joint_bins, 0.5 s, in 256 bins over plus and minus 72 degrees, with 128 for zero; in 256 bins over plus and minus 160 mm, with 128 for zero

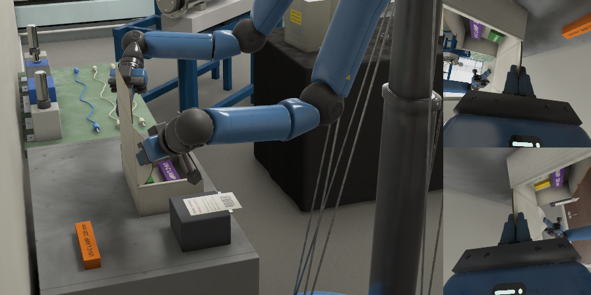R joints 3 26 69 53 -83 -78, 642 -68 1063, 22 79 -58, -96 27 0, 7. L joints 23 17 83 54 -89 -77, 601 237 1064, 43 -70 -57, 86 52 0, 6. Torso joints 845. Base. Camera 639 1624 1701, -14 -90 -41, -99 16 -2

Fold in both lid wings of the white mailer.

117 102 166 102 162 179 18 116 102 162 104 166 174 11 128 128 128 128
